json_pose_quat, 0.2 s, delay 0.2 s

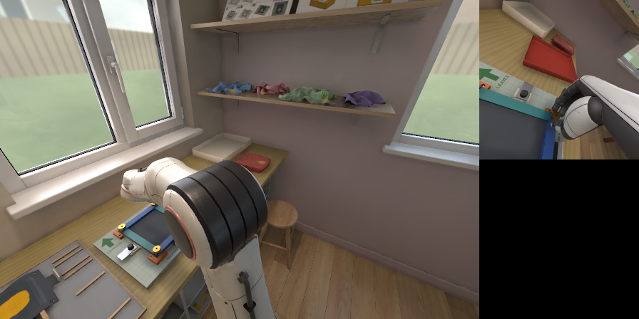R 561 -117 867, 0 0 -100, 10 -99 0, 16, tips 21 48 177, 34 87 178, 9 85 178, -14 58 85, -30 57 77. Base. Camera 8 95 1452, 64 -59 -49, -68 -73 0
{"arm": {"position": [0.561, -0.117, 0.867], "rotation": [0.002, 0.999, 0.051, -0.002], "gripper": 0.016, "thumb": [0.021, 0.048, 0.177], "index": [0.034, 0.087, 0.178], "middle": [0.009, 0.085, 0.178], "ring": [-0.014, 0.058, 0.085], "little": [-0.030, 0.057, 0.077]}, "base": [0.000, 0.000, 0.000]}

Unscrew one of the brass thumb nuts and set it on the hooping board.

{"arm": {"position": [0.560, -0.116, 0.867], "rotation": [0.000, 0.950, 0.311, -0.001], "gripper": 0.001, "thumb": [0.023, 0.062, 0.173], "index": [0.032, 0.080, 0.176], "middle": [0.008, 0.080, 0.176], "ring": [-0.015, 0.059, 0.080], "little": [-0.030, 0.059, 0.073]}}
